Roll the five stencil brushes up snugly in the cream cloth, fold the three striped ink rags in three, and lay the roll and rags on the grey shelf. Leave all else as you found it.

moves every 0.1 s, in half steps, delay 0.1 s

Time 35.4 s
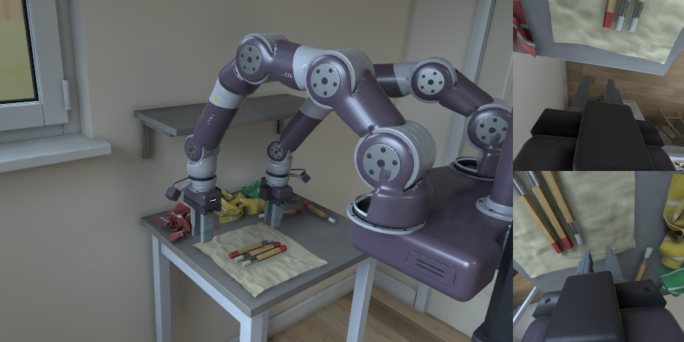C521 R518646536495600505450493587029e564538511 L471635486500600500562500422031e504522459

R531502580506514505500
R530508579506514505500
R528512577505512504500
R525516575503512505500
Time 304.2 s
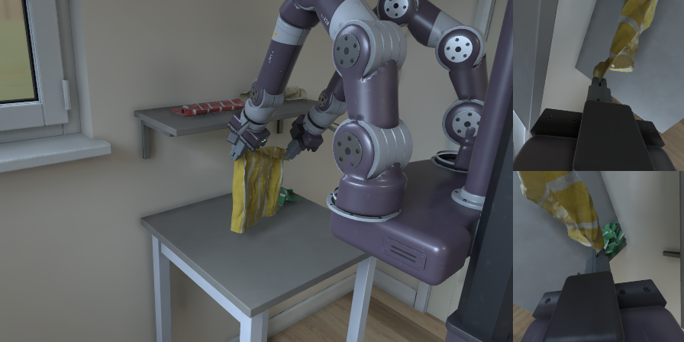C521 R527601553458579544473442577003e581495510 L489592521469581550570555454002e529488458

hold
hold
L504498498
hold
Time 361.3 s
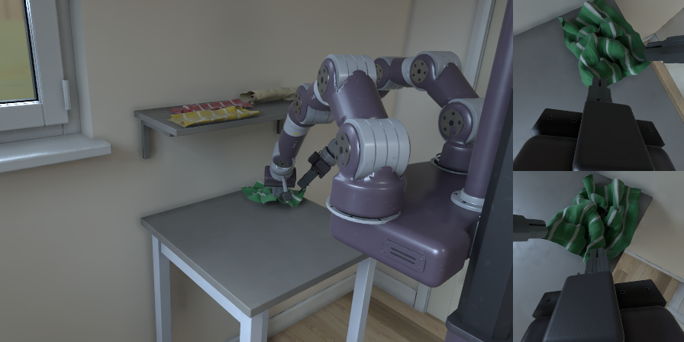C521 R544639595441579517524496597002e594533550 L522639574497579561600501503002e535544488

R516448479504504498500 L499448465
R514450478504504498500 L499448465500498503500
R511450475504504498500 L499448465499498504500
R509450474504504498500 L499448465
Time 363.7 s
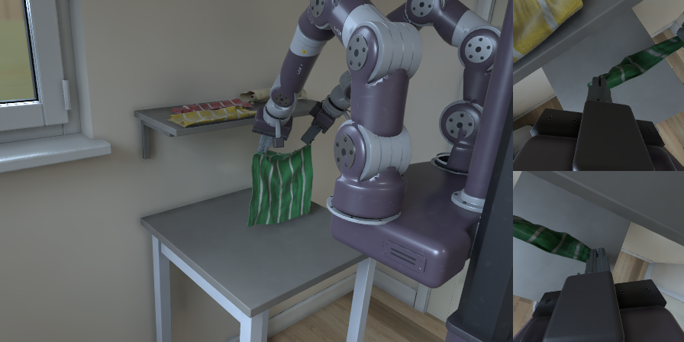C521 R540592567455580539533475591002e598494511 L507592538481580556598522501002e536496460

hold
hold
R501498498
hold
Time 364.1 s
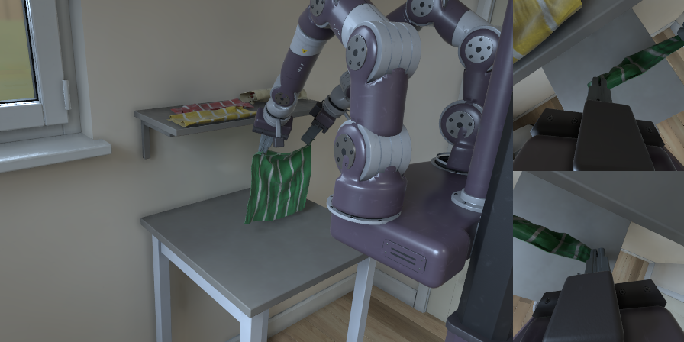C521 R540592567455580538534475591002e598494511 L507592538481580556598522501002e536496460

hold
hold
L501498498
hold
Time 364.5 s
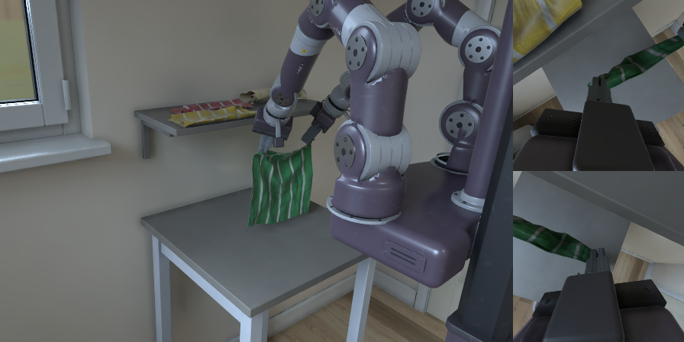C521 R540592567455580538534475591002e598494511 L507592538481580556598522501002e536496460

R501498498
hold
hold
hold
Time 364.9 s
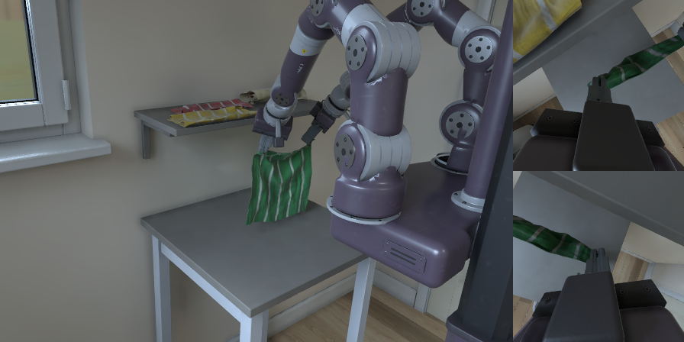C521 R540592567455580538534475591002e598494511 L507592539481580556598522501002e536496460

hold
hold
hold
hold
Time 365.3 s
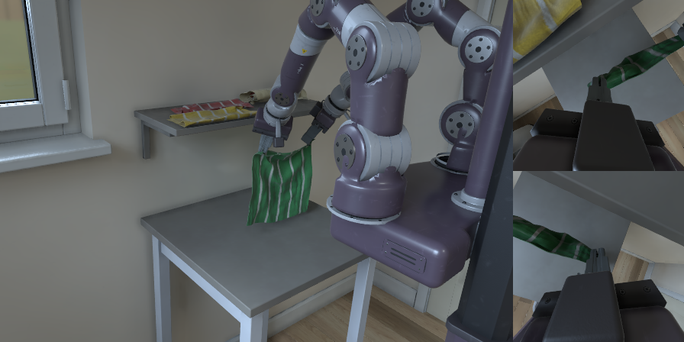C521 R540592567455580538534475591002e598494511 L507592539481580556598522501002e536496460

hold
R502506494 L501506493499500502500
R504514490497498500500 L501516487496502505500
R506524484496498499500 L501528477495502506500
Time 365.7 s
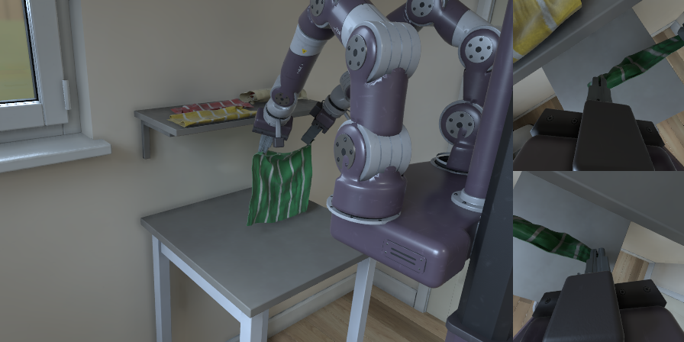C521 R540593566455581538533476591002e598495511 L507593538480581556597523501002e536496460

R510534479494496498500 L502536473493502508500
R514542475496496499500 L509542468493502508500
R519544472496498499500 L516546466492502506500
R522544469496498499500 L520546467492502503500
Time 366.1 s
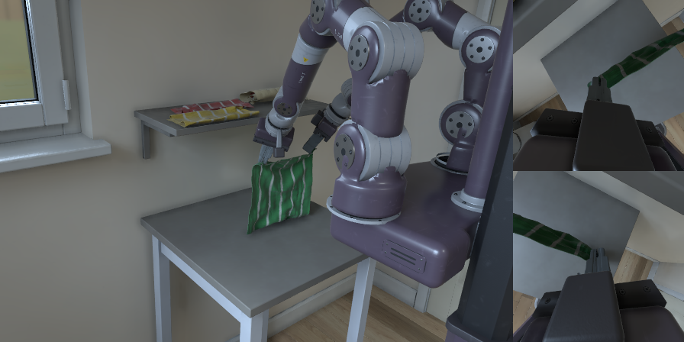C521 R542601562455582534531479593002e598500511 L508601533477582552596528498002e538501459

R525544466494498498500 L522546466493502502500
R526544467 L523546464493502502500
R527544465497498497500 L524544463495502503500
R527544463497498497500 L528544461495502503500
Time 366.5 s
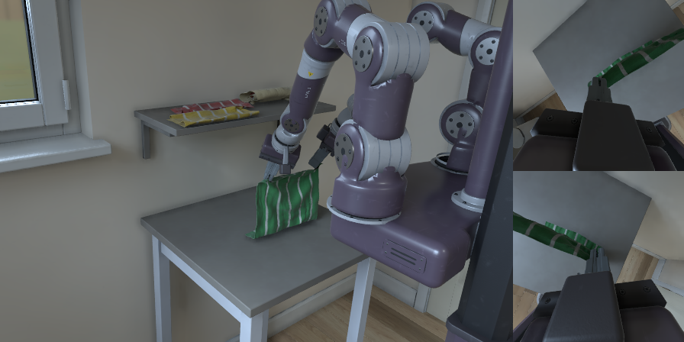C521 R547610556455584531530481594002e601506509 L513611526477584548596529495002e540506458

R530542462495498496500 L530542462493502502500
R531542461495500496500 L527542463493502502500
R531542464495500496500e501516498 L527544463494502500500
R530544462495498496500e495516503 L527544463494502500500e505518494
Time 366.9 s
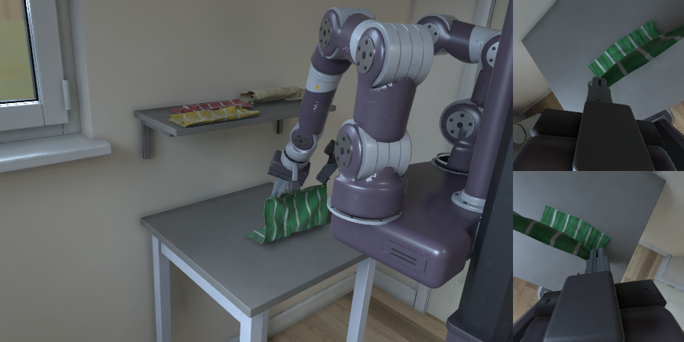C521 R553618549457586529529483594002e603510506 L518619519476586545595530493002e541510458

R530544462e493518505 L528544461493502502500e503512505
R529544464498498496500e491516508 L527544463493500502500e510516516
R529542467497498495500e485518514 L527544465493500502500e510520522
R529544467494498495500e484518515 L526544464493502502500e509520526
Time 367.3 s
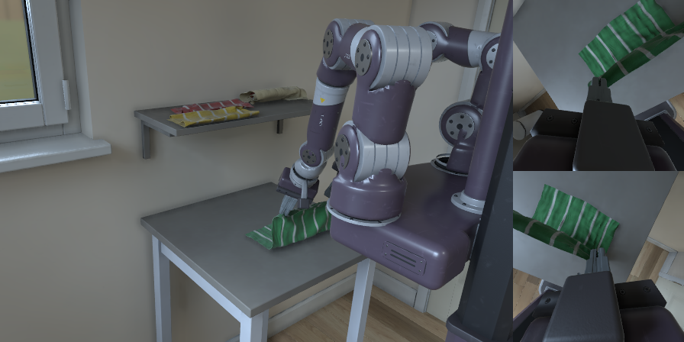C521 R559629541459588526527485595002e600515508 L524629511475588541595531491002e544515460

R527544465494500495500e479520519 L526544464494502500500e507520525
R529544464497500495500e474522520 L527544465493502499500e509524523
R527542465497498495500e473524522 L527544465491502498500e509526526
R530542465495498493500e471526525 L527544463491502498500e512528523
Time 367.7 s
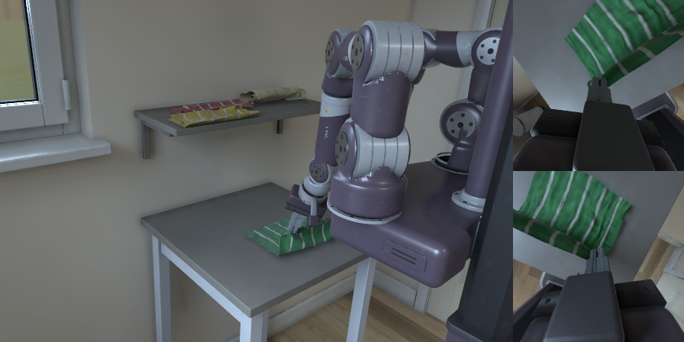C521 R565639534462590522526487596002e596520512 L530639504476590537594531488002e546520465

R530540465495500493500e466528526 L527544463491502498500e512528526
R531540464495500493500e469532521 L527544463490502496500e515530526
R531538464495498490500e473532516 L529540464490502496500e516528519
R530536465495498490500e474530512 L528538461490502496500e515526510
